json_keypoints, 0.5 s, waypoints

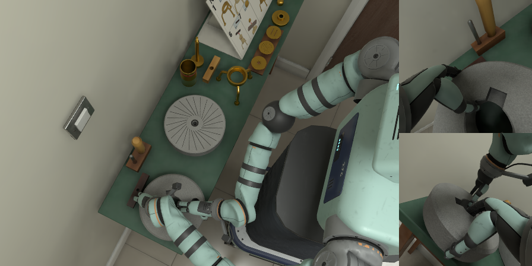R 380 174 814, 28 14 -95, 96 -1 28, 71, tips 12 -11 102, 17 71 106, 4 72 105. L 498 173 816, -21 -14 -97, -98 1 22, 68, tips 12 -10 105, 19 -90 102, 4 -91 104. Camera 309 298 2119, 9 -28 -95, -95 -31 0
{"right": {"points": [346.7, 157.3, 927.7, 336.5, 174.8, 801.0, 423.5, 173.7, 826.3], "thumb": [11.6, -11.4, 102.5], "index": [17.4, 71.4, 106.1], "middle": [3.6, 72.3, 104.8]}, "left": {"points": [523.9, 189.4, 932.0, 455.4, 173.5, 825.4, 541.0, 172.9, 806.5], "thumb": [12.5, -10.2, 104.8], "index": [19.1, -90.5, 102.4], "middle": [3.5, -90.5, 103.9]}}

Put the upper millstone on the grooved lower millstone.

{"right": {"points": [357.3, 157.1, 932.9, 354.7, 173.8, 808.1, 427.9, 173.6, 829.9], "thumb": [14.5, 33.8, 103.3], "index": [17.5, 56.5, 105.5], "middle": [3.5, 67.4, 104.3]}, "left": {"points": [516.0, 190.3, 936.3, 454.7, 174.3, 828.0, 525.6, 173.6, 812.4], "thumb": [14.4, -36.3, 99.4], "index": [17.4, -57.7, 105.0], "middle": [3.5, -69.3, 104.5]}}
